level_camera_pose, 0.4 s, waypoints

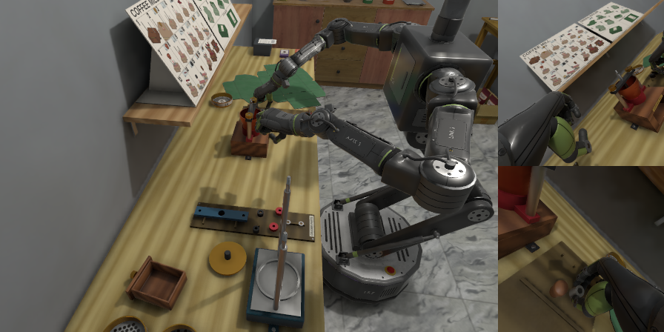R 60 724 1209, 0 100 0, -100 0 -1, 14, tips 15 31 124, 24 59 125, 7 61 125, -10 40 65, -21 39 58. L 48 542 766, -40 87 30, 70 50 -52, 12, tips 17 -27 106, 18 -66 108, 6 -44 74, -10 -40 66, -22 -39 60. Base. Camera 760, 0 66 75, 100 0 0
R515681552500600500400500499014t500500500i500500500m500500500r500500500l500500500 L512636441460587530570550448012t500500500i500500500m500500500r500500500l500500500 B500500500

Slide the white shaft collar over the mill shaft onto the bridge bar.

R515681552500600500400500499000t502514496i498493497m499493497r500500496l501501496 L512636441460587530570550448013
